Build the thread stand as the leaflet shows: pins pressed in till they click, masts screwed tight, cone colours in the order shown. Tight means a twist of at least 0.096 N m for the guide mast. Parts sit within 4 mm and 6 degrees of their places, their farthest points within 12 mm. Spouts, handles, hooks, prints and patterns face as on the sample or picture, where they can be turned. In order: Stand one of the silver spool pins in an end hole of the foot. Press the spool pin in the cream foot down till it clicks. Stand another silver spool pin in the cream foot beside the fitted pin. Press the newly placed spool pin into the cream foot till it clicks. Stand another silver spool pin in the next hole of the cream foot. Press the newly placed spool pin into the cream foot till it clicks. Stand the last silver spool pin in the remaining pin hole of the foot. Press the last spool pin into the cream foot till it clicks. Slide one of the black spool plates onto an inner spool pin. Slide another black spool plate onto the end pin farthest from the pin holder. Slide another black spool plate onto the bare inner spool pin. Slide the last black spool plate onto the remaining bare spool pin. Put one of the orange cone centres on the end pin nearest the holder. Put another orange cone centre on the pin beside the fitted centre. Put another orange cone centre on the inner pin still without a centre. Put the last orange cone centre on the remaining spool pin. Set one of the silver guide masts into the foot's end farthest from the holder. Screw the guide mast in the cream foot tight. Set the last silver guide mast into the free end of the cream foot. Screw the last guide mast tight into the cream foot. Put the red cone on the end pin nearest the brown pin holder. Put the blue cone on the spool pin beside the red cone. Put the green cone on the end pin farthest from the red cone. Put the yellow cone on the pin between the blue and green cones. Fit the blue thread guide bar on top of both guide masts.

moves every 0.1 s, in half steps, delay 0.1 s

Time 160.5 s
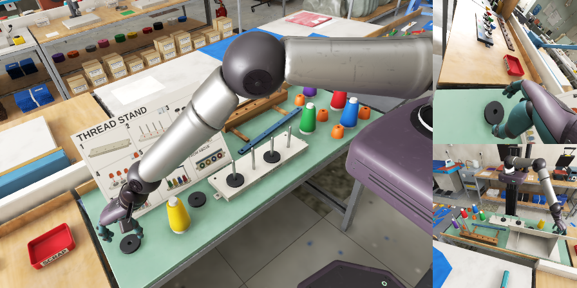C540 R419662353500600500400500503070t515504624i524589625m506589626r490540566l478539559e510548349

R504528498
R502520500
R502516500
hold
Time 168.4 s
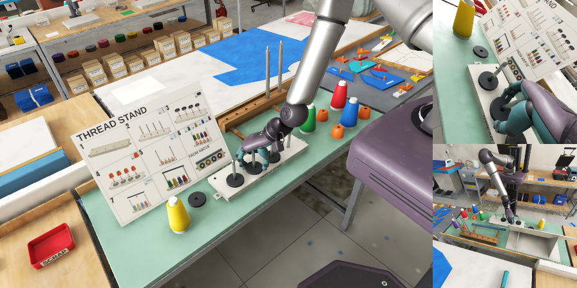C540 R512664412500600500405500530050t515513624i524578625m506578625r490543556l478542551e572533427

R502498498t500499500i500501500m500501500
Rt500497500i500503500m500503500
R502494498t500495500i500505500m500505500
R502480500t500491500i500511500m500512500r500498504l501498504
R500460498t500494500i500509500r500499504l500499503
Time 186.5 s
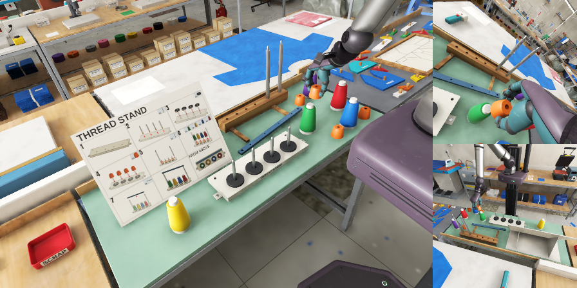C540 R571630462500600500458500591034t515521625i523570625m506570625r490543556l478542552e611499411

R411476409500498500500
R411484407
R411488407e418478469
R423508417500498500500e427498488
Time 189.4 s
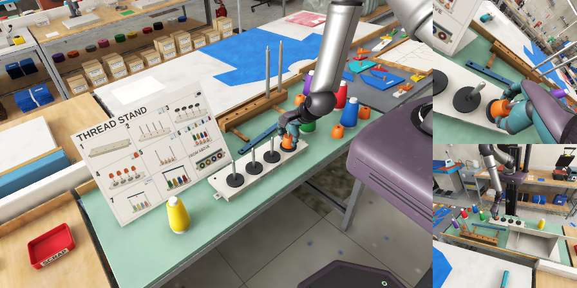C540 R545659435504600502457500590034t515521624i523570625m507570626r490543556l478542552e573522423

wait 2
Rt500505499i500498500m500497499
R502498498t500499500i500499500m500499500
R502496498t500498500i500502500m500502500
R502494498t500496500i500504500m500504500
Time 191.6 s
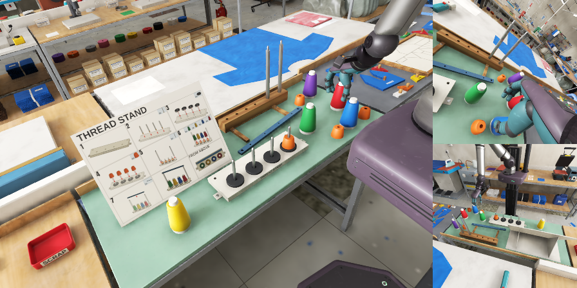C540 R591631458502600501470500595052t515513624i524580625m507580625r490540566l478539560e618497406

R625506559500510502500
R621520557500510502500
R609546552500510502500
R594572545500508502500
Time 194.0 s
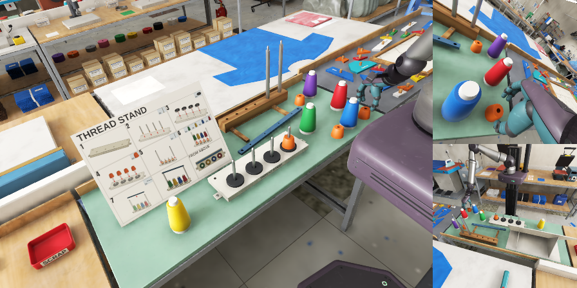C540 R626658476500600500480500598052t515513624i524580625m507580625r490540566l478539560e650528410

R500546498e507542510
R500536498e506536508
R498522498e502520506
Re500510504
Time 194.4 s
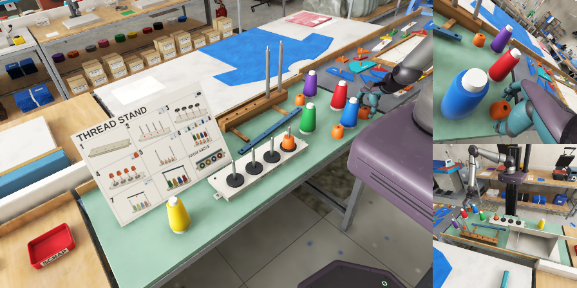C540 R627666476500600500479500598052t515513624i524580625m507580625r490540566l478539560e651535413

hold
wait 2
Rt500505500i500495500m500496500
hold
Rt500505500i500495500m500496500
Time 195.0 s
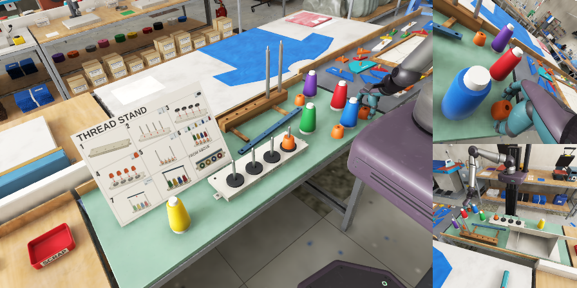C540 R626667476500600500480500598051t515514624i524579625m507579625r490540566l478539560e651537413

Rt500504500i500495500m500496500
Rt500504500i500495500m500496500
Rt500504500i500495500m500496500
Rt500504500i500495500m500496500
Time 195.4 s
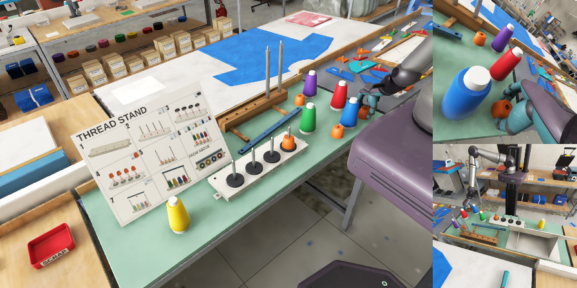C540 R626667476500600500480500598038t515519624i524572625m507573625r490540566l478539560e651537413

Rt500499500i500501500m500496500
Ri500501500m500499500
Rt500506499i500498500
Rt501512498i499494499m500498499r500500498l501500498
Rt500509498i499496499m500498499r500500497
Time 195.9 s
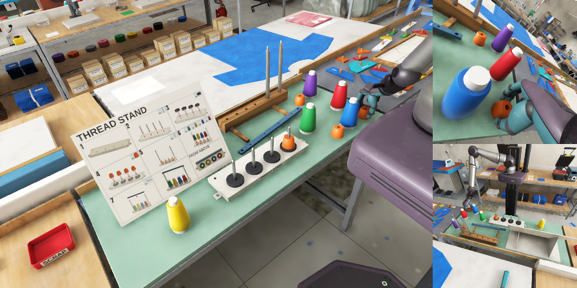C540 R626667476500600500480500598036t515520624i524571626m507571625r490540566l478539560e651536413

Ri499496499m500497499l501500497
Rt501508499i500495499r500500497
Rr500500497l500500498
Rm500496499r500500497l500500498
Ri499495499r500500497l500500498
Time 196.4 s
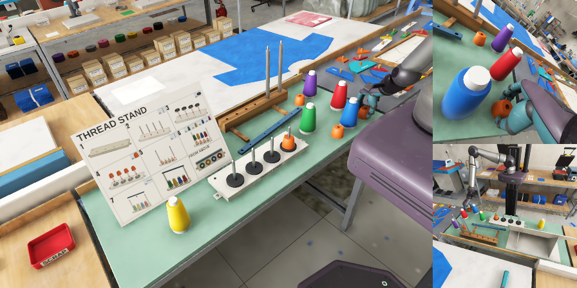C540 R626667476500600500480500598034t515522624i524570625m507571625r490540562l479539556e651537413

Rr500500497l501501498
R500488498t501509498l500501498
R500472498r500501498l500501498
R498444496i499494499l500501498
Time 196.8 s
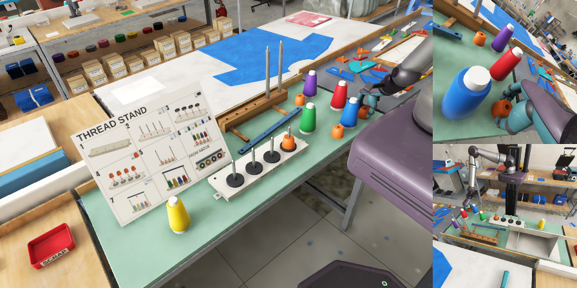C540 R626667476500600500480500598034t515522624i524570625m507571625r490540559l479540553e651536413

R494414494
R485390489t501510499r499501499
R475376485500498500500l500501499
R459376478500496500500t501510498m499496499r500501499
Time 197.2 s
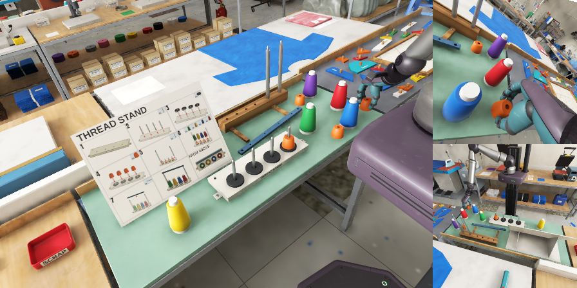C540 R626654475500600500480500598034t515522624i524570625m507571625r490541557l479541552e649525410

R442382469500494500500
R424396458500494500500t501511498m500495499r500502499
R411412451500492500500
R399432444498492500500i499493499
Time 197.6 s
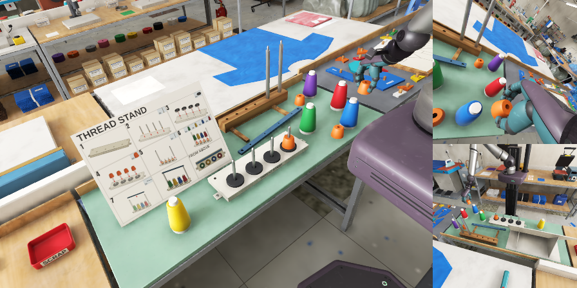C540 R617634471500600500477500597034t515522624i524570626m506570625r490542556l478542551e640506403

R389450440498492500500
R383468435498492500500
R381482435500490500500
R382492433500490500500
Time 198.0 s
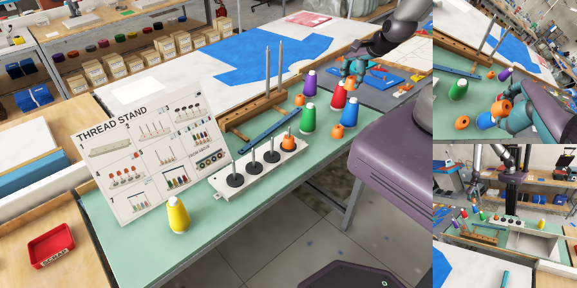C540 R598624461500600500473500596034t515522624i524570626m506570625r490543556l478542551e624493400

R381498435500490500500
R380502433500490500500e404486505
R380502433500490500500
R382502433500490500500
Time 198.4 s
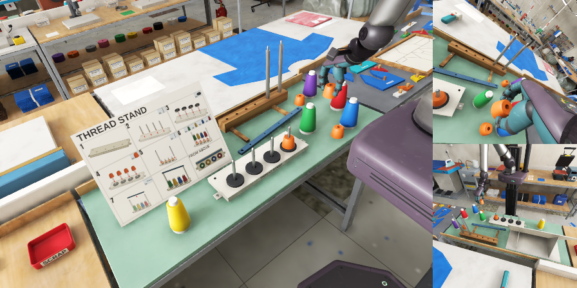C540 R577623450500600500467500594034t515522624i524570626m506570625r490543556l478542551e607489400

R381500435500490502500
R381502435500490502500
R380502433500492500500
R382504433500492500500
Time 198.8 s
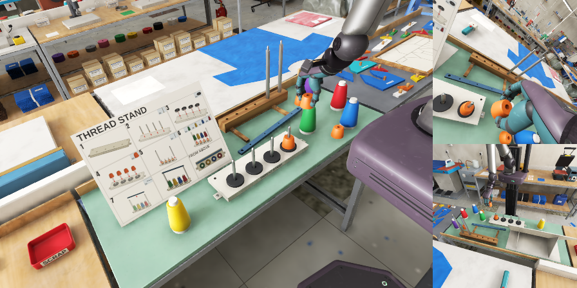C540 R556624439500600500461500592034t515522624i524570626m506570625r490543556l478542551e590488399

R382504433500490500500
R393520442
R415546453500492500500
R444564469
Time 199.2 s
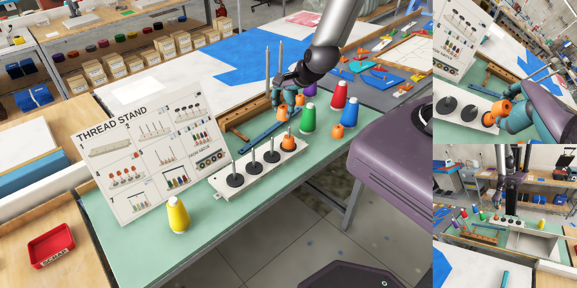C540 R536625428500600500456500590034t515522624i524570626m506570625r490543556l478542551e572488395

R473562484
R492542494
hold
R504506498500500502500
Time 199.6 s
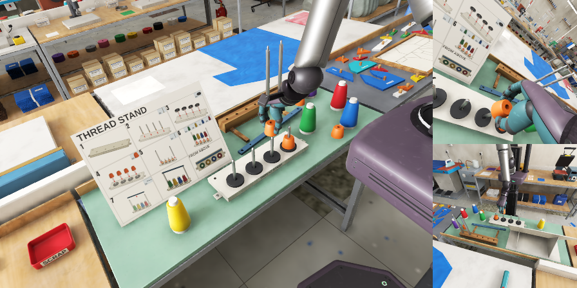C540 R528635424501600500455501589034t515522624i524570626m506570625r490543556l478542551e562498401

hold
hold
hold
hold
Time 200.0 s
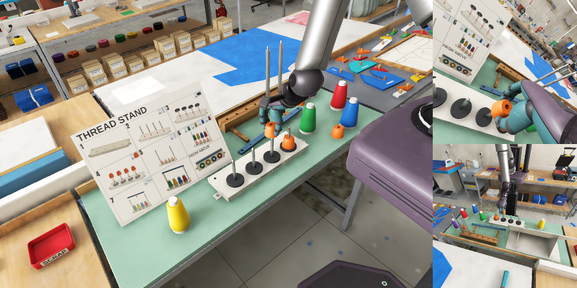C540 R528636424500600500455500589034t515522624i524570626m506570625r490543556l478542551e562499402

hold
hold
R506500500
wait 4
R504508496e501510510
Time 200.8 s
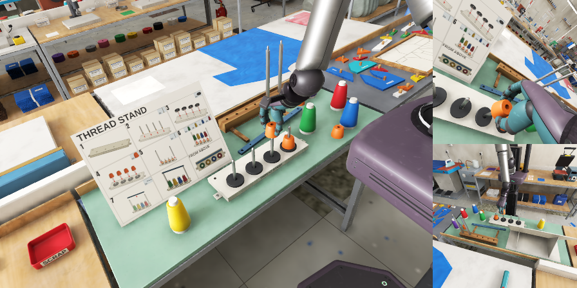C540 R529636424500600500455500589034t515522624i524570626m506570625r490543556l478542551e563499402

R504518494e499518518
R504526496t500511498e495528524
R502530498e491532526
R502540498
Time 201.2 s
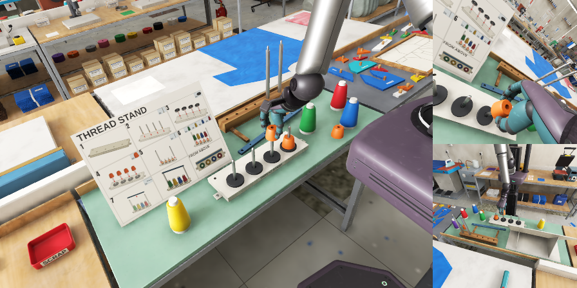C540 R529640423500600500455500589034t515522624i524570626m506570625r490543556l478542551e562501404

R502550500
R502564500
R502572500
R502566500
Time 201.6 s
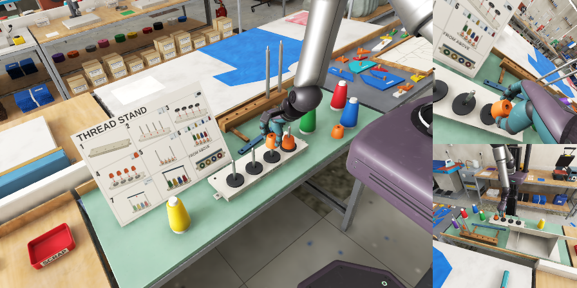C540 R529649423500600500455500589034t514522624i524570626m506570625r490543556l478542551e560510410

R502552500
R502536500
R502528498
hold
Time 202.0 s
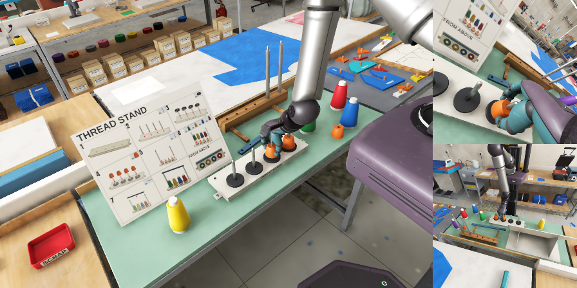C540 R529658423500600500455500589034t514522624i524570626m506570625r490543556l478542551e557520415

R502508498
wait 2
R502498500t501508499i500495499m500497499
Rt500503500i500498500m500499500
R502496500t500499500i500501500m500501500
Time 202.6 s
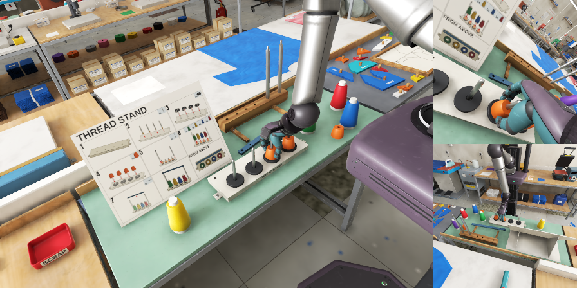C540 R529660423500600500455500589034t514522624i524570626m506570625r490543556l478542551e556523416

R502494498t500497500i499504500m500503500
R502480498t500495500i500505500m500505500
R504464498t501492500i500510500m500509500r500498504l501498502
R510434503500496500500t501495500i500507500m500507500r500499504l500499503
